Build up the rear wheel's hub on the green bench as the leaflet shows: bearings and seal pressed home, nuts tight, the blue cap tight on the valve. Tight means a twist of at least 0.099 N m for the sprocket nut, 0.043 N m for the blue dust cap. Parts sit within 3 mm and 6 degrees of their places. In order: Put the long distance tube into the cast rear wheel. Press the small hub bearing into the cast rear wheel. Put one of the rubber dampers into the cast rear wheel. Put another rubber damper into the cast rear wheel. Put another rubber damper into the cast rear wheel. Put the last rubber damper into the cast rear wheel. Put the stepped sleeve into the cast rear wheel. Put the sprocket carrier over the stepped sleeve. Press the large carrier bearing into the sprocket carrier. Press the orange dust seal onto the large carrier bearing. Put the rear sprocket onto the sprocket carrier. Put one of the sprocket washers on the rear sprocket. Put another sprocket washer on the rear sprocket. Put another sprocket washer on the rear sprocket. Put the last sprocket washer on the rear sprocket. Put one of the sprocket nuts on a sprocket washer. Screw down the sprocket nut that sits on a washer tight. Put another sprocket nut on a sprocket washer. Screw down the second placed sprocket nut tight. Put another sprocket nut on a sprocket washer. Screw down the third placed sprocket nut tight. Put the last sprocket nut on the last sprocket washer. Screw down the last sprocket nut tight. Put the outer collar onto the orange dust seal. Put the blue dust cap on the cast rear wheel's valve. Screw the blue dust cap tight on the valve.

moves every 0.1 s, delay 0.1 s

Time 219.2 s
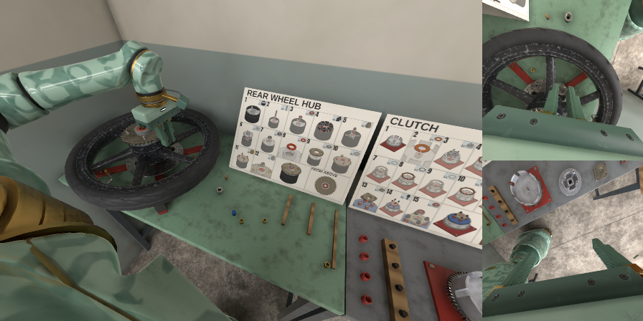C544 R629555211500600500582500443110e586490154 L442591363501600500452500412016e389543316 E535545

L453496524500501501500
L462503519500501501500
L470508514
L481509509501501501500
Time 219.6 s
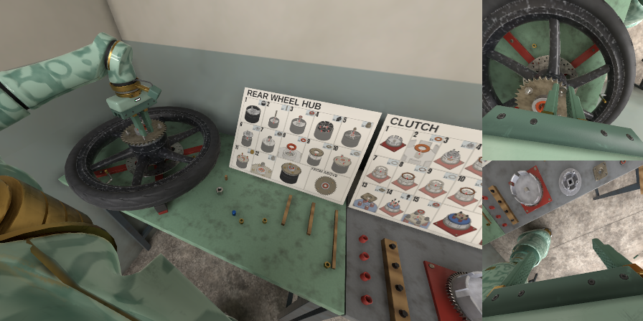C544 R629555211500600500582500443110e586490154 L424590372500600499450500413016e385544312 E535545

L491508505
L496504502
L499501500
hold
